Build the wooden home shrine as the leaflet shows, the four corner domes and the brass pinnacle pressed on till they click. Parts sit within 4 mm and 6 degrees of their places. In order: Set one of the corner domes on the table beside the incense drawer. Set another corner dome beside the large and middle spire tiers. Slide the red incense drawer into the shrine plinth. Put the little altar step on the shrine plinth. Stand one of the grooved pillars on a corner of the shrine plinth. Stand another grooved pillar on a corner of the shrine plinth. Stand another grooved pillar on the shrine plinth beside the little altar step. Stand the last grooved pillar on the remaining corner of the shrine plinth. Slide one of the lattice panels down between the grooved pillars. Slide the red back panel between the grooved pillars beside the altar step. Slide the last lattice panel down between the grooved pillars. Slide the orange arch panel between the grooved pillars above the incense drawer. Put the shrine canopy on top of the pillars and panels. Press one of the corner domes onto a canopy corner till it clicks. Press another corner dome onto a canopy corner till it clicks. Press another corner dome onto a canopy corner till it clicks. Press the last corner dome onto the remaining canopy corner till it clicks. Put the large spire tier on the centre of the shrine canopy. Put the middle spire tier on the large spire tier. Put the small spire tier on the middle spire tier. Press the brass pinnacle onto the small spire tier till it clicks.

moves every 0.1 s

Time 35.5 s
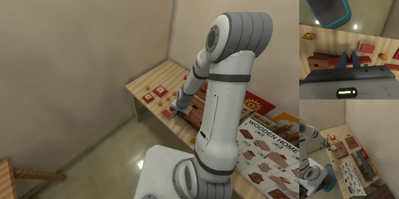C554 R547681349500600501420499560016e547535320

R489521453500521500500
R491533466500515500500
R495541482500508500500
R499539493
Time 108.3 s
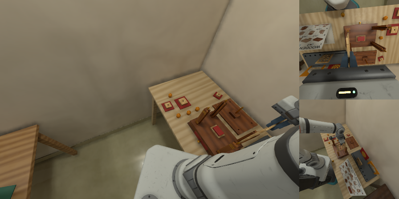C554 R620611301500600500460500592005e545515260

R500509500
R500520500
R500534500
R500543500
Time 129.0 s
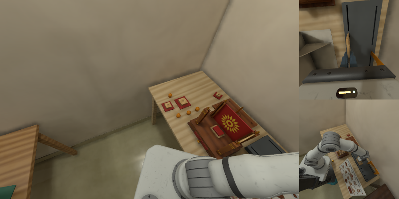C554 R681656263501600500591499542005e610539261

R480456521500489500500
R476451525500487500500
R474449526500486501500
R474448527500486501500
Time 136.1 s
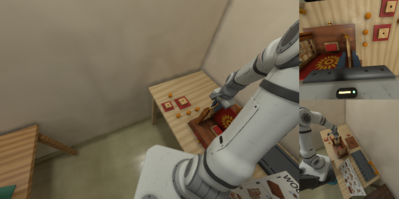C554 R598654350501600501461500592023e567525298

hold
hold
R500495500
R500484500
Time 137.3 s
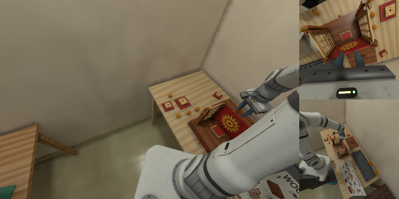C554 R623636330500600500489500599034e568520282

R549491461499517500500
R550494460500517499500
R551499460500517499500
R551504460499518500500
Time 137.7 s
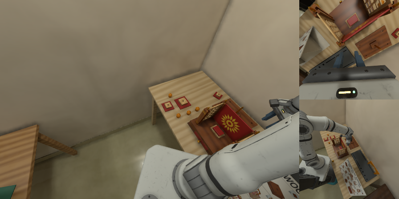C554 R644634313501600501515499599034e576521277

R550508461499518500500
R550511461499517499500
R550513461499517499500
R550513461499517499500
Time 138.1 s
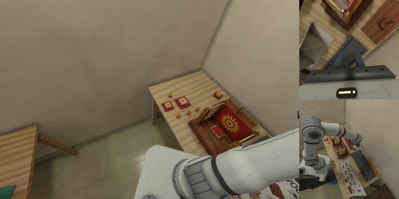C554 R663638298500600500536500593034e590527274

R550513461500517499500
R550513461500517500500
R550513461500517500500
R550513461499517499500
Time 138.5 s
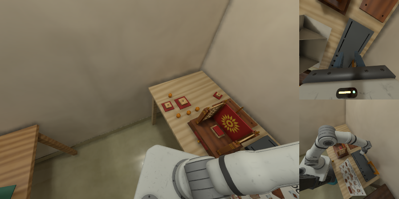C554 R684643281500600500559500581034e605536269

R550513461499517499500
R550513462500517499500
R550513462500517499500
R550512461499517500500
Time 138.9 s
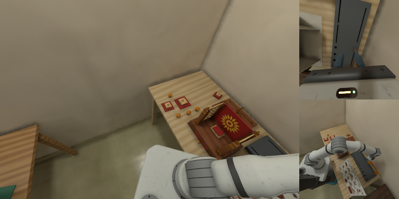C554 R708648262500600500579500561034e621550262

R548512462499517500500
R545512465500516499500
R538510470500513499500
R528507478500509499500
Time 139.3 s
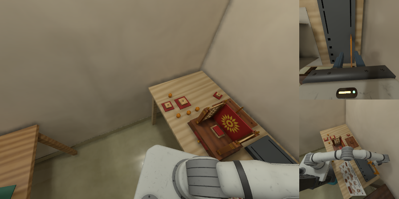C554 R725653248500600500590500543034e634570254

R518505488500506499500
R508502495
hold
hold
hold
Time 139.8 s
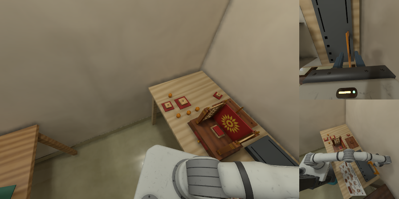C554 R728653245501600500592499539034e637576252

hold
R500505500
R500512500
R500520500
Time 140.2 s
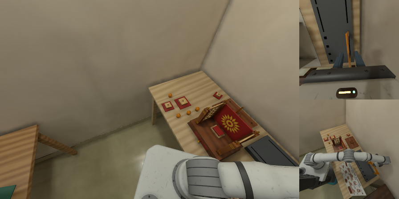C554 R728657245501600500592499539034e637577252

R501524500
R500524500
R500520500
R500515500
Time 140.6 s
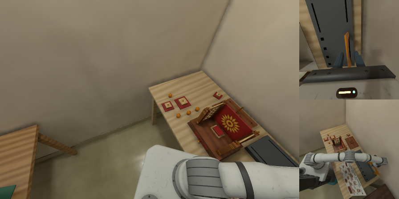C554 R728666245501600500592499539034e639581252

R500510500
R500505500
hold
hold
R500500500500500500466
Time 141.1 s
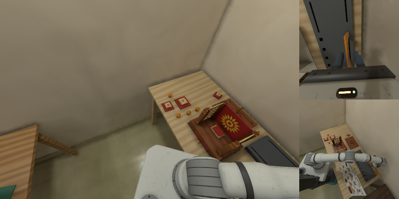C554 R729668245501600500592499539034e639583252

hold
hold
hold
hold
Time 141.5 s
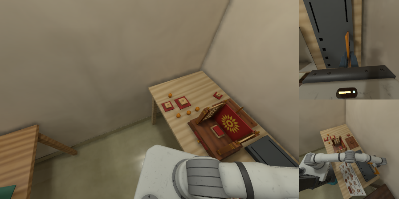C554 R729669245501600500592499539008e639583252

hold
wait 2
R500498500
R500490500
R500481500
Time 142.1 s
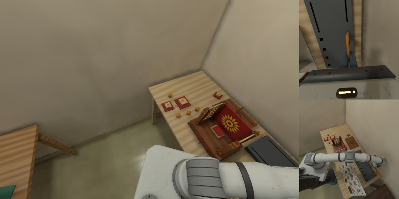C554 R728668245501600500592499539005e639582252

R497476502
R492474505
R480472512
R467470519
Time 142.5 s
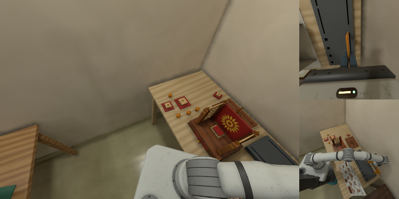C554 R724656248501600500592499539005e635571254

R458467524
R455465526
R454465527
R453465527
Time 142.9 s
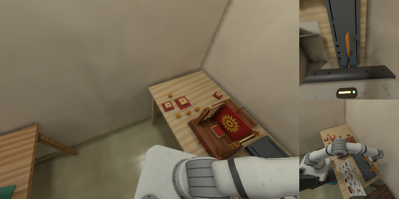C554 R708644257502600500592499539005e619548259

R453465528
R453464528
R453464527
R453465527
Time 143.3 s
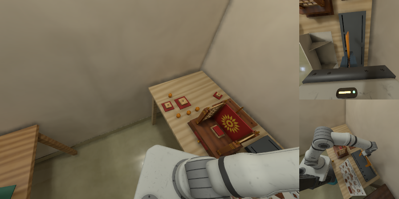C554 R686627271502600500592498539005e600532264

R454465527
R454465528
R454464528
R453464527
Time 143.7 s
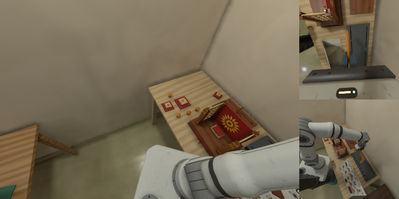C554 R666612283502600500592498539005e579521266

R453465527
R453468528
R451475530
R448483532500500501500
